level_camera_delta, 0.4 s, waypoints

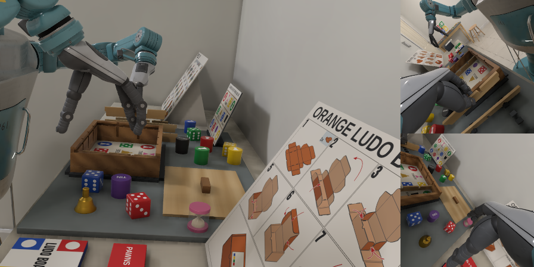R -148 162 584, 0 100 0, 91 0 41, 96, tips 15 -12 123, 21 106 124, 4 106 125. L -168 234 1068, -1 100 1, -7 -1 100, 1, tips 16 -40 124, 21 -56 125, 4 -55 125. Base. Camera 347, 3 26 96, 99 -10 0

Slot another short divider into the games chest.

R500500500500500500500 L498498337500504500500t502486495i499510496m500504498 B500500500
